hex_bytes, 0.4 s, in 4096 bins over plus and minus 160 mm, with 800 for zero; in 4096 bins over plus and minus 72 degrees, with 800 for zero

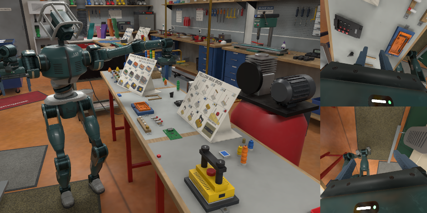R -757 390 1268, 0 100 0, -83 0 -56, 110. L 38 399 1616, -1 100 2, -91 0 -41, 34. Base. Camera 622, 0 36 93, 100 1 0

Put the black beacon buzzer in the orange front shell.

8008008008008008000007FA7B47FF801806798B01800800800
